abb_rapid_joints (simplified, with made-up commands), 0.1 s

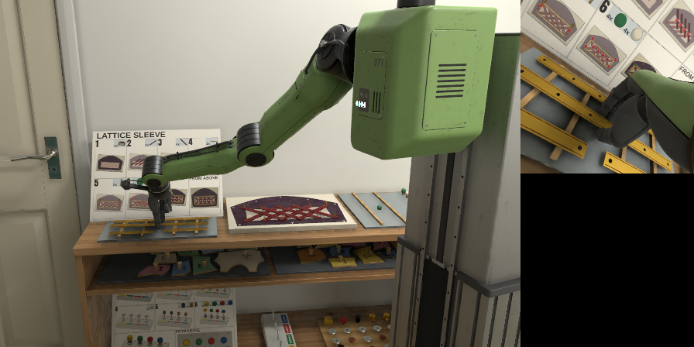R joints 20 43 47 -73 88, 398 -657 27, -2 -4 -100, -27 -96 4, 16, tips 15 30 124, 24 61 125, 7 61 125, -10 40 63. Torso joints 820. Base. Camera 593 665 548, -35 -89 -27, -93 37 0
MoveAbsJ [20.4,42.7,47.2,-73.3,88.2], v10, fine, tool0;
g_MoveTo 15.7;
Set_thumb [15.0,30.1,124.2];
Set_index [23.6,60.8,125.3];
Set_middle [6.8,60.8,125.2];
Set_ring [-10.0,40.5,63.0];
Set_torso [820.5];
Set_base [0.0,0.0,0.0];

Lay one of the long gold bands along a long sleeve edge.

MoveAbsJ [18.4,43.5,52.1,-76.4,89.1], v200, fine, tool0;
g_MoveTo 0.2;
Set_thumb [15.5,33.1,123.5];
Set_index [23.4,59.5,124.9];
Set_middle [6.7,59.8,124.8];
Set_ring [-10.0,40.5,63.4];
